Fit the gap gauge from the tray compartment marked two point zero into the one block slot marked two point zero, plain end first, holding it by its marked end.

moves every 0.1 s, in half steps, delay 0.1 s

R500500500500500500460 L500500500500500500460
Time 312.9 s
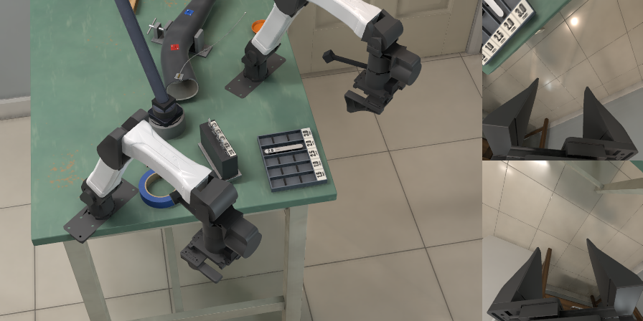C551 R467873487499600502563499578075 L560875602498600501563501578075

R501496513498496492460 L492500498498508501460
R503490535496488480468 L479502491494522501460
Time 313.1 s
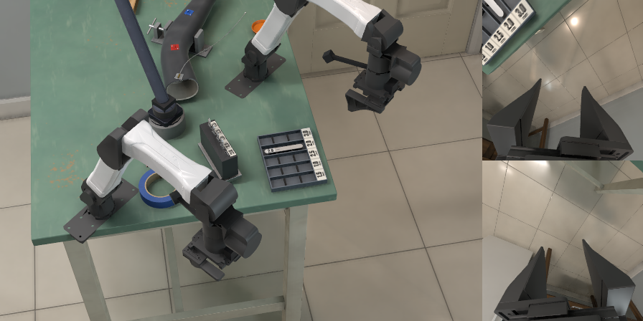C551 R467873488501600501563499578040 L559875602498600500564501577045

R504480560492480465500 L465502487489538501475
R506472577489472456500 L456498483487550501500
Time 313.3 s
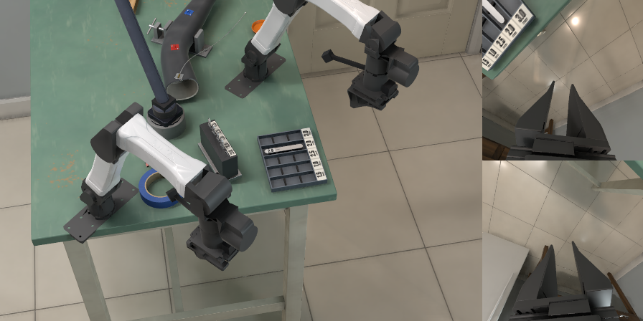C551 R467872493511599499558494582030 L556876601497600498573504569020

R505472587487470452500 L455496481485554502500
R504474589487470452500 L454498482483556503500
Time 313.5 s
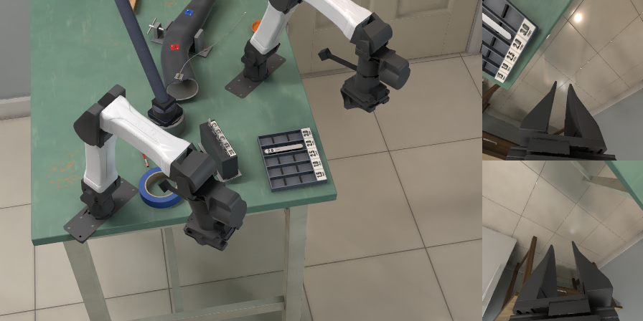C551 R468869501527596497548490587030 L552876599495600494584507554020

R503478588489472451500 L452502483486556503500
R501478589489472451500 L449502483486556503500
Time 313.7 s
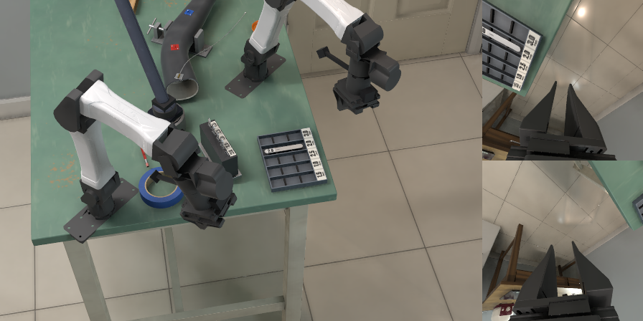C551 R469866510543590496537486592030 L548876597493599491593510536020

R502478590489470451500 L451502482485556502500
R505476591489470451500 L452502483483556503500
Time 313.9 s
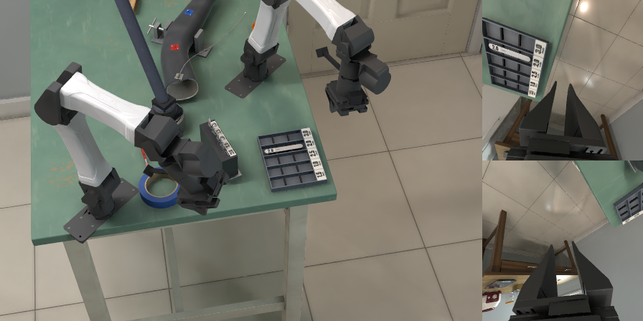C551 R469864519558581497526485595030 L543877596489599488598513518020

R506476588488472454500 L452502483486554503500
R504476589488472454500 L451504482486554503500
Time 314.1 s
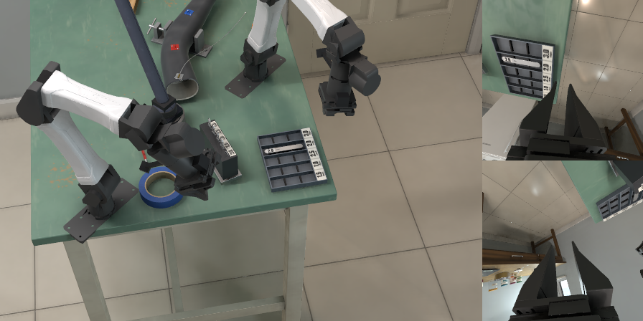C551 R469861527571571500514486598030 L538877594486598486599514499020

R504478589487472452500 L451504482486556503500
R503478588489472451500 L450504484483556503500
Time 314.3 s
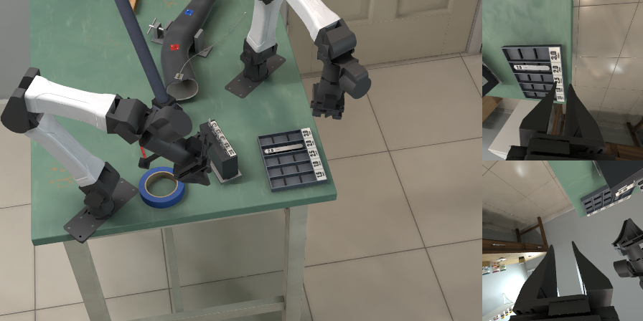C551 R470858536581558505502489599030 L534878592482597485597515480020

R507478590489472451500 L450504484483556503500
R510476588487472452500 L450506484486554503500
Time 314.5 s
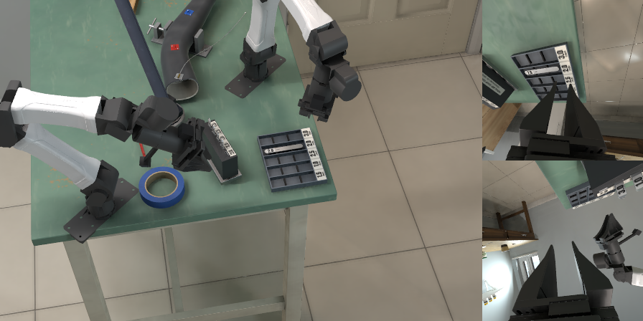C551 R471856545589544511490494599030 L529878591478596483591514461020

R512478587488472454500 L451508482486556503500
R512480583490474457500 L450510484486556503500
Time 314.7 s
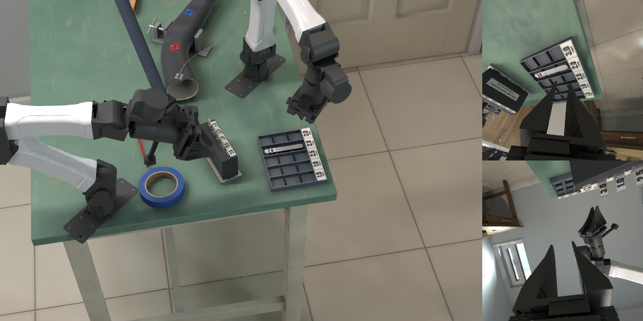C551 R472853554594530518481501598030 L524879589474595484582513444020

R515490572490480466500 L451510486484556504500
R519500556492486477500 L451512486484554504500
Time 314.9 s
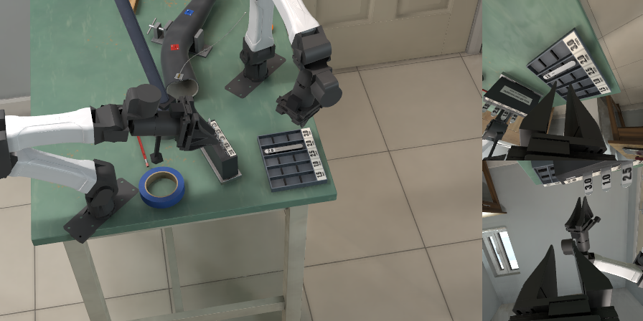C551 R473852561595519525474507596030 L520881588469594485569512429020

R517504534495490487500 L450514484484554504500
R509506516 L450516484486556503500
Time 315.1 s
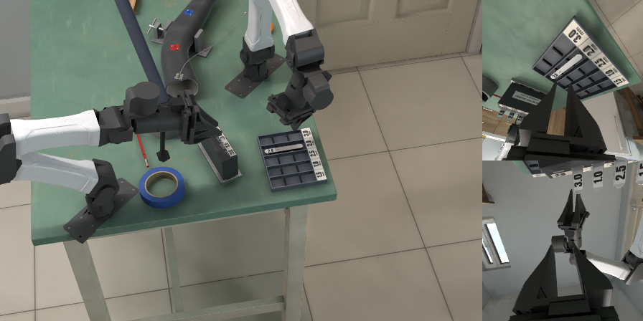C551 R475852565595514528471510595030 L515882586466593487555509417020

L451522486486554503500
L455532489489550504500
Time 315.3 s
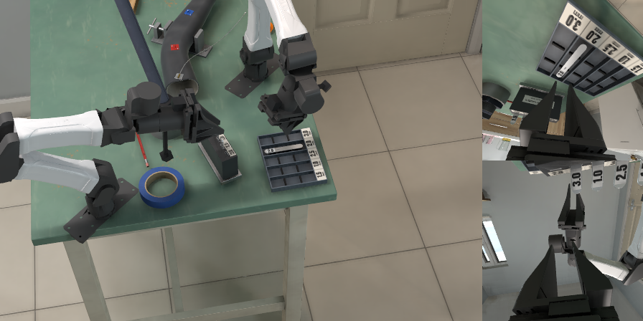C551 R475852565595514528470510595030 L511884584463592489538505408020

R501508502 L462538494491540505500
L472540495493530504500
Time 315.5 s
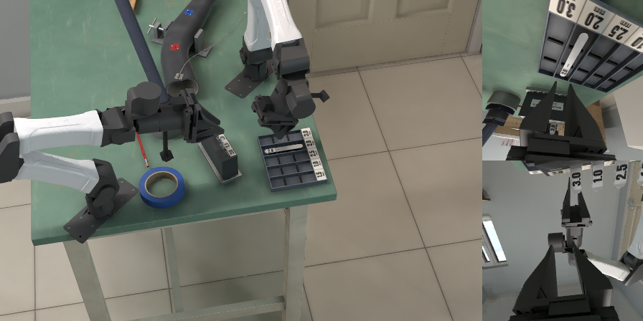C551 R476852565595514528470510595030 L507887584460591492524502403020

L482534496497518502500
hold
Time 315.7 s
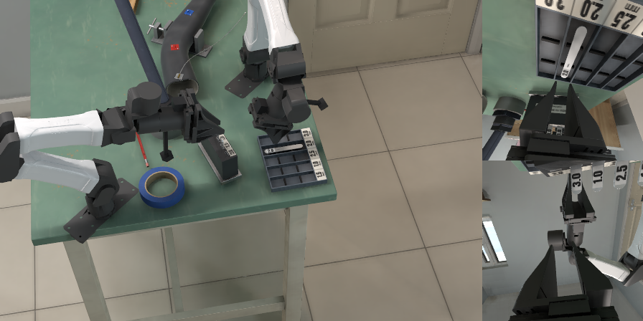C551 R476852565595514528470510595030 L505890583460591493518500402020

hold
hold
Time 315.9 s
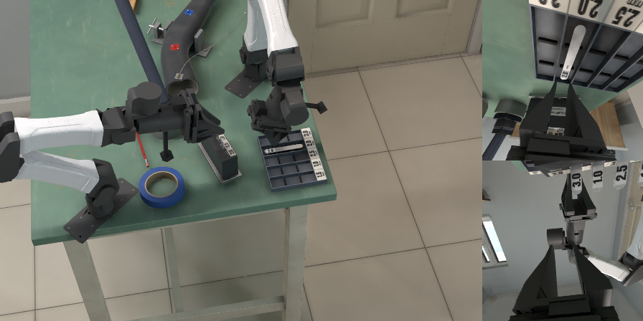C551 R476852565595514528470510595030 L505891583460591493517500402020

L494514501503502501500
L493522499503502498500
L495528498
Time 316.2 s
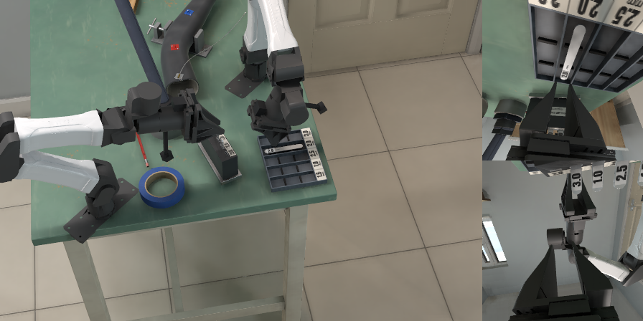C551 R476852565595514528470510595030 L505892583460591493517500401020

L497530499503500498500
L499530503
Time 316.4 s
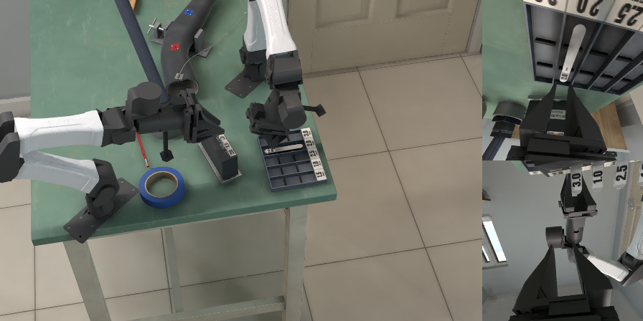C551 R476852565595514528470510595030 L505894582460592493517500401020

L497528504
L497524504
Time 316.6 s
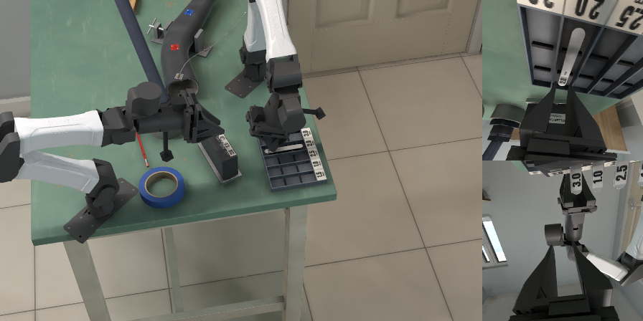C551 R476852565595514528470510595030 L504896582460592494517500401020

L500520504
L500516504
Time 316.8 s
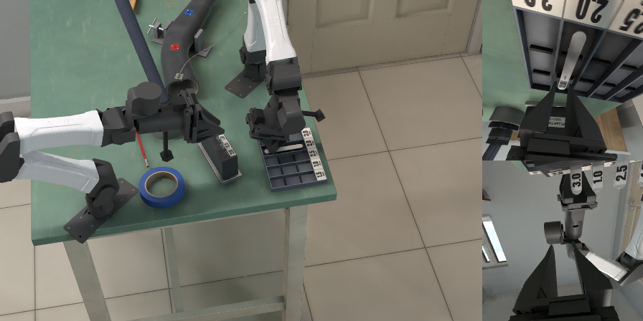C551 R476852565595514528470510595030 L504898582460592494517500401020

hold
hold
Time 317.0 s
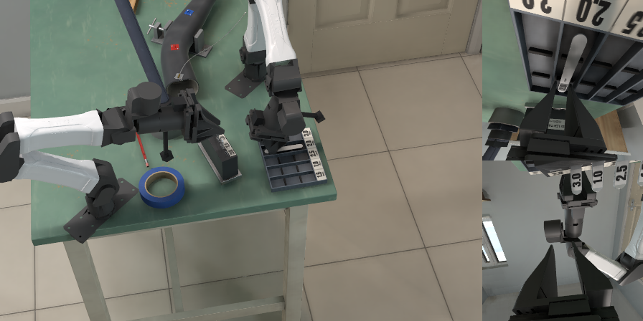C551 R476852565595514528470510595030 L504899582460592494517500401020

hold
L501502502
L504498500501500502500
L503498498
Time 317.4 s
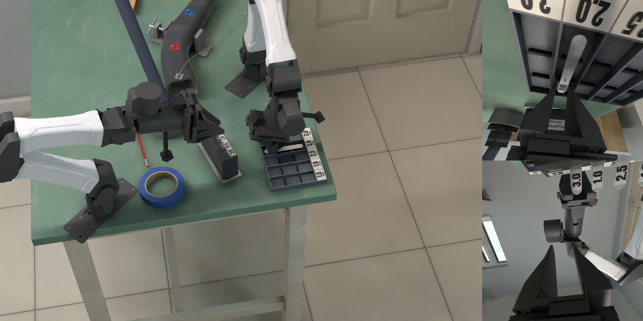C551 R476852565595514528470510595030 L505899582460592494517501401020

hold
hold
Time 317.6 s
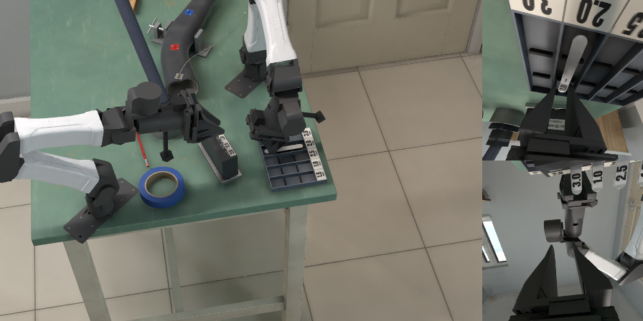C551 R476852565595514528470510595030 L505898582460591494517501401020

L503498494498500501500
L505498493496498500500
L503498494
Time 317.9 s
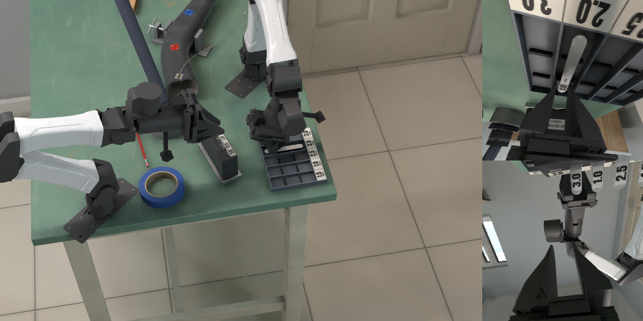C551 R476852565595514528470510595030 L505898582460591494517501401020

L502498495
hold
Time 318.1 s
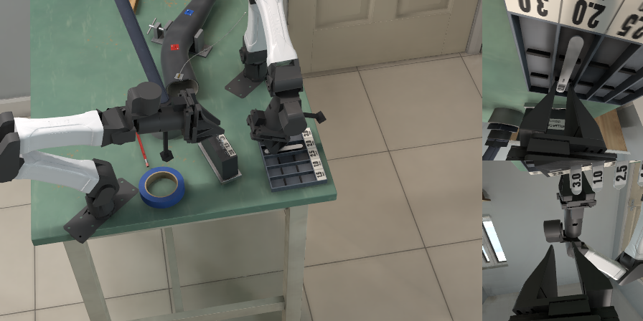C551 R476852565595514528470510595030 L505898582460591493517500401020

hold
L501498497498500501489
hold
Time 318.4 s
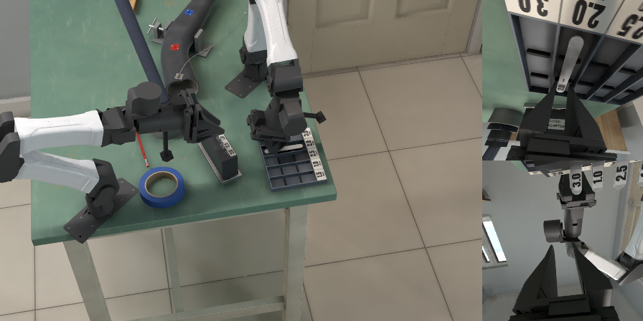C551 R476852565595514528470510595030 L505898582460591493517500401013

hold
L501498497498500501495
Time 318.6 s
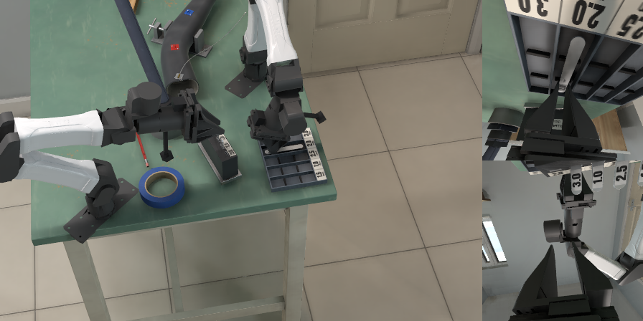C551 R476852565595514528470510595030 L505898582460591493517500401012

L501490497
L501474497
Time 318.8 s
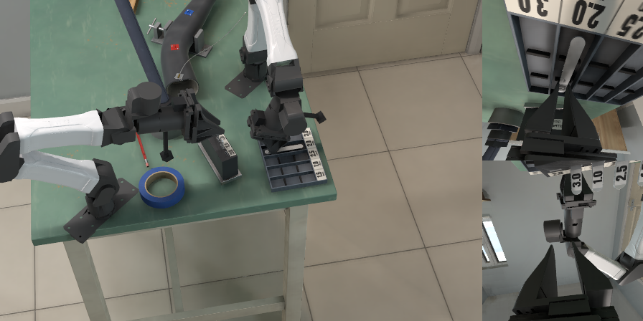C551 R476852565595514528470510595030 L505898582460591493517500401012

L499452494497498502504
L495430491
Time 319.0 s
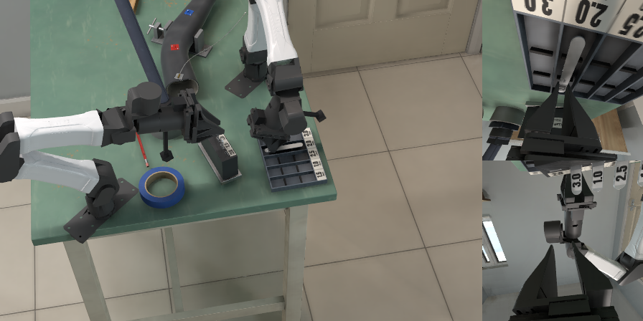C551 R476852565595514528470510595030 L505895582460591494517501402012

L485412485492498507500
L472398479488496516500
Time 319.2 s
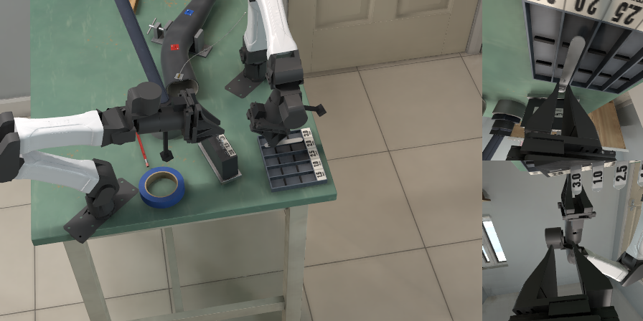C551 R476852565595514528470510595030 L504888581458591492518500402012

L456392470483496528500
L443394463478494535500
